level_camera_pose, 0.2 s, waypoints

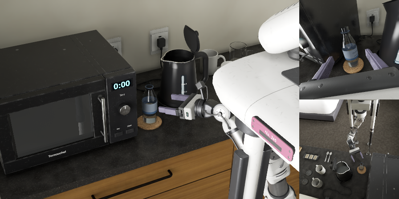R 58 981 1526, -86 16 49, 50 0 87, 88. Camera 1096, -1 53 85, 100 1 0
R515745631414516549550500587088

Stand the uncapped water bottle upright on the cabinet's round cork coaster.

hold
